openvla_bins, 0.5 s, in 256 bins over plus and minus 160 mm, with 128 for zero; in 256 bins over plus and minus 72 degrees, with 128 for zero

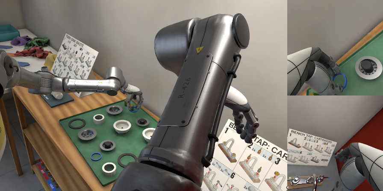R 159 81 569, -5 86 51, 99 -3 14, 104, tips 9 -10 133, 25 112 135, 7 113 135, -11 113 131. L -51 62 1408, -4 86 52, -85 24 -46, 28, tips 15 -27 135, 26 -69 136, 7 -74 136, -11 -45 61. Base. Camera 843, 5 -86 -51

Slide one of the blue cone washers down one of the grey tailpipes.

128 128 128 128 128 128 255 128 128 128 128 128 128 128 128 128 128 128 128 88 52 117 129 117 122 32 128 128 128 128 128 128 128 128 128 128 127 128 128 128 128
